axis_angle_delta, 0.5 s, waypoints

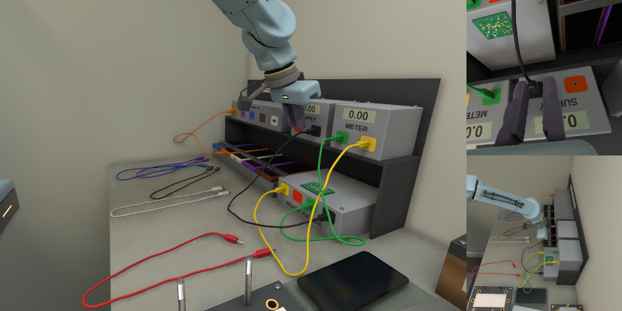R 740 -19 197, 42 0 -91, 0 100 0, 17. Base. Camera 380 -433 275, 44 85 -28, 89 -45 2

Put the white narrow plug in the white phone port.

position: -13.7 9.7 -11.8; rotation: 0.01 -0.01 1.00 2.8
base: 0.0 0.0 0.0
